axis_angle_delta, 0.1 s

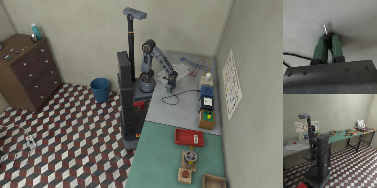R 246 -156 14, -5 6 -100, 83 56 -1, 14. Base. Camera -315 -1352 1195, 17 71 -69, 97 -22 1

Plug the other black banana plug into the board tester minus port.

position: 0.0 0.0 0.1; rotation: -0.34 -0.36 -0.87 0.1; gripper: 0.0
base: 0.0 0.0 0.0
